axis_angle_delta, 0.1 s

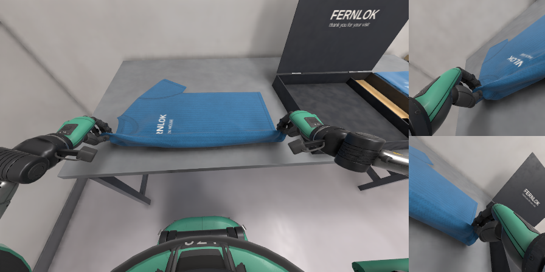R 429 -295 81, 36 1 -93, 93 1 36, 0, tips 14 51 120, 22 55 125, 3 57 125, -12 51 122, -27 53 109. L 424 311 87, 35 1 -94, -94 -1 -35, 0, tips 19 -45 122, 24 -60 126, 5 -59 126, -12 -52 122, -28 -54 109. Base. Camera 146 -4 460, 58 -3 -81, -5 -100 1

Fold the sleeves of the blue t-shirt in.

right position: -0.2 0.0 -0.1; rotation: 0.20 -0.98 -0.04 0.1; thumb: 0.6 2.4 -1.5; index: -0.3 -1.9 -0.9; middle: 0.2 -1.0 -0.5; ring: 0.0 0.0 0.0; little: 0.0 0.0 0.0
left position: -0.2 0.0 -0.1; rotation: 0.04 -1.00 0.06 0.1; thumb: 0.1 -2.8 -1.6; index: -0.4 2.2 -1.0; middle: 0.0 1.2 -0.6; ring: -0.1 0.0 -0.1
